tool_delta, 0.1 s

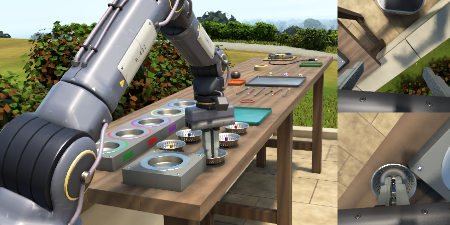R 84 349 1008, 0 100 0, -94 0 -33, 6. L -456 85 865, 0 100 0, -94 0 -33, 110. Camera 1191, -1 23 97, 100 6 0

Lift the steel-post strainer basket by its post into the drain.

R500501469500500500494 L500500500500500500500
